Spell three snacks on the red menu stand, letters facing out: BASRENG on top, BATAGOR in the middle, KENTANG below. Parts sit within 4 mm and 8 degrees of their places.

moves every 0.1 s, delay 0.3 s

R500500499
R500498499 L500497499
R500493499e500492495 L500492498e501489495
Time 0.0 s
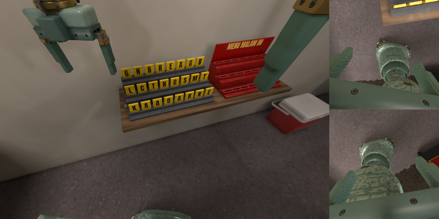C549 R541523276501600501600499491110e606497264 L448542318501600500600499491110e388505282 E505549

R500486498e500484492 L500486498e501480493
R500481497501500500500e500478491 L500481498501500500500e502475492
R499477498e499475490 L500477498e503473492
R499473499e498474489 L500474499e504472492
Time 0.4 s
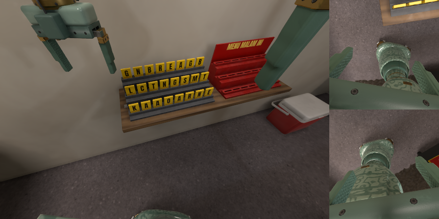C549 R541522277501600500600499492110e606497263 L448541318501600500600499491110e388504281 E505549

R500476499e498476491 L500476500e504474493
R500480499e499479493 L500479499e503477494
R500481500e499479493 L500480499e502478495
R500479500e499478493 L500479500e502478495
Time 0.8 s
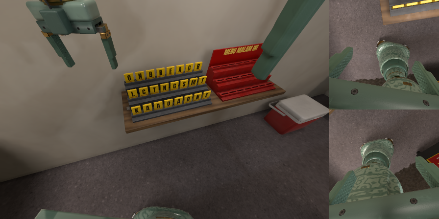C549 R541521281501600501600499491110e606494263 L449540322501600501600499491110e390500282 E505549

R500479500e499478493 L499479500e503477495
R500481500e499480494 L500481500e502479496
R500480499e499479495 L500481500e502479496
R500480499e499478495 L500480500e502478496
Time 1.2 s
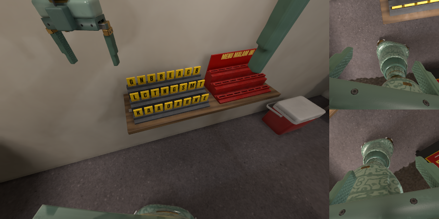C549 R542521284501600501600499491110e605494263 L449540326501600501600499491110e392499283 E505549

R500479500e499477494 L500479499e503477496
R500480500e499478495 L500480499e503478497
R500479500e499478495 L500479500e503478497
R499479501e499478495 L500479501e503478497
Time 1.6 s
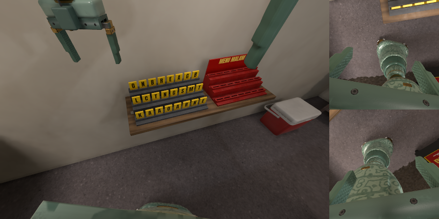C549 R542522288501600501600499491110e605493264 L449540329501600501600499491110e393499285 E505549

R499480500e499479496 L500481500e503478497
R500482500e500480496 L500483500e502479498
R500486500499500500500e501482497 L500487500e501482499
R500492500e501489498 L500492500e501488499
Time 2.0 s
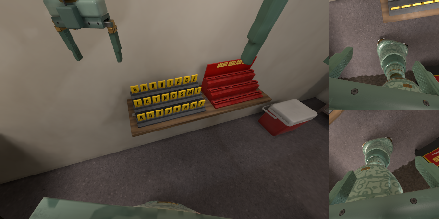C549 R542522291501600501600499491110e605493265 L450541332501600501600499491110e395498286 E505549

R500498501 L500497501500500500500
hold
hold
hold
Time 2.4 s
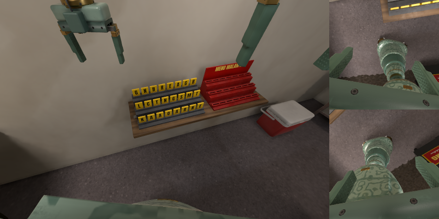C549 R542524293501600500600499492110e605494266 L450543334501600501600499491110e395498288 E505549

hold
hold
B502498503
B505495508
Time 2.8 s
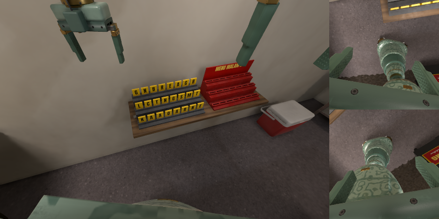C549 R542524293501600500600499492110e605493266 L450543334501600501600499491110e395498287 E505549

B508492513
L501500500 B511489517
B513487521
B516484524
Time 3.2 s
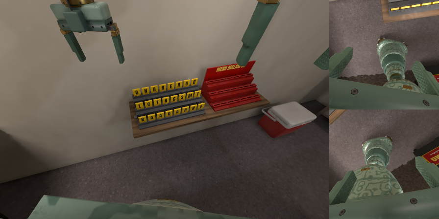C549 R542524292501600500600499492110e605493266 L450543334501600501600499491110e396498287 E505549

B518482528
B521480532
B523478535
B525477538
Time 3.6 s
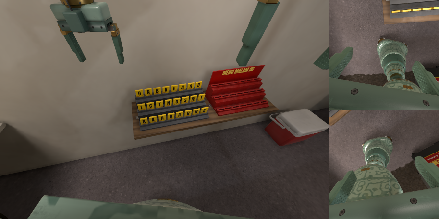C549 R542524292501600500600499492110e605493264 L450543334501600501600499491110e395498288 E505549

B526475541
B527474542
B528473543
B530472545
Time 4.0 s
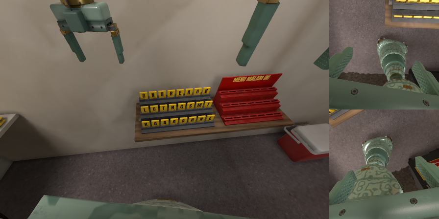C549 R542524292501600500600499492110e605493266 L450543334501600501600499491110e395498287 E505549

B530472546
B530472546
B530472546
B530472546
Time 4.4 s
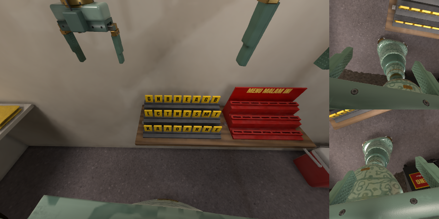C549 R542524292501600500600499492110e605493266 L450543334501600501600499491110e395498287 E505549

B529472544
B527473542
B526475541
B525477538
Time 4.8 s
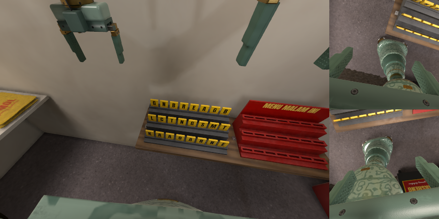C549 R542524292501600500600499492110e605493265 L450543334501600501600499491110e395498287 E505549

B523478535
B521480533
B519482529
B516484525
